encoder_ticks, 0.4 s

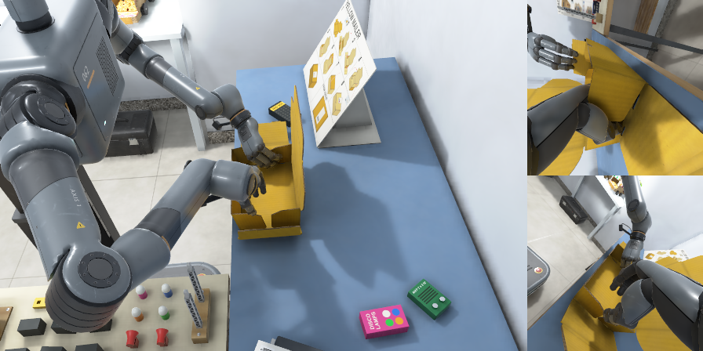R joints 38 74 -71 134 63 -35 -27, 399 -94 111, 20 1 -98, -3 100 0, 36, tips 17 20 123, 26 73 125, 6 73 124, -15 74 121. L joints -7 47 -40 117 38 -26 -66, 459 130 22, 67 -2 -75, 2 100 -1, 0, tips 16 -39 122, 24 -54 124, 6 -52 125, -13 -51 120. Torso joints 760. Base. Camera 456 -792 932, -2 69 -72, 100 -5 -8
2476,2887,1238,3578,2760,1650,1745,36,17,20,123,26,73,125,6,73,124,-15,74,121,1973,2581,1594,3384,2481,1751,1302,0,16,-39,122,24,-54,124,6,-52,125,-13,-51,120,760,0,0,2048

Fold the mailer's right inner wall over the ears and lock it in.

2440,2838,1216,3525,2711,1658,1765,25,17,26,123,26,68,125,6,68,124,-15,68,121,1980,2579,1589,3372,2489,1749,1302,0,20,-60,114,23,-43,119,6,-44,121,-13,-48,119,759,0,0,2048
